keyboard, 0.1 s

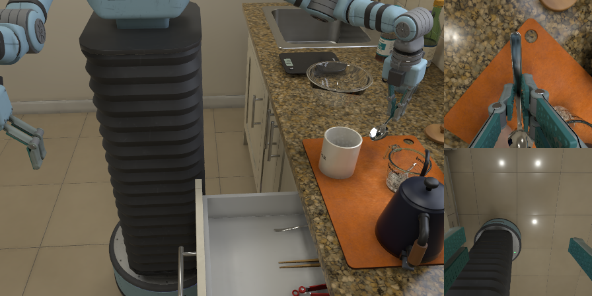R -393 471 558, 0 100 0, -100 0 -7, 120. L 445 555 871, 12 99 5, 72 -5 -70, 9. Camera 829, 0 61 79, 100 -1 0

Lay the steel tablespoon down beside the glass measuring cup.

L> a4 f19 w3 k1 q2 j2 x9
